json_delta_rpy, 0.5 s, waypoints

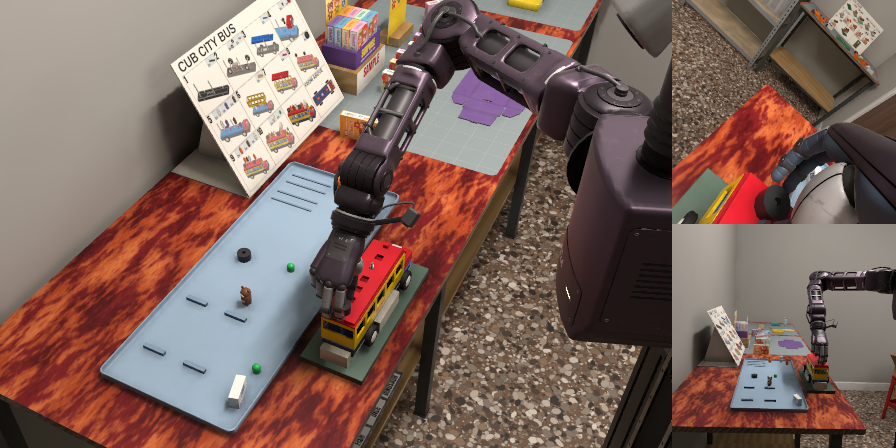R 398 -126 123, 0 -1 -100, 37 93 -1, 31, tips 13 17 104, 20 61 105, 5 61 106, -9 34 55, -18 32 50. Base. Camera 332 675 987, 7 -75 -66, -100 -10 0

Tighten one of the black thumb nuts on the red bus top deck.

{"arm": {"position": {"x": -0.7, "y": 0.7, "z": -0.3}, "rotation": {"roll": 0.0, "pitch": 0.2, "yaw": 42.7}, "thumb": {"thumb_x": 0.1, "thumb_y": 0.1, "thumb_z": 0.0}, "index": {"index_x": 0.0, "index_y": 0.5, "index_z": 0.0}, "middle": {"middle_x": 0.0, "middle_y": -0.1, "middle_z": 0.0}, "ring": {"ring_x": 0.0, "ring_y": 0.0, "ring_z": 0.1}, "little": {"little_x": 0.4, "little_y": 0.0, "little_z": 0.0}}, "base": {"forward": -0.1, "left": 0.0, "turn_left": 0.0}}
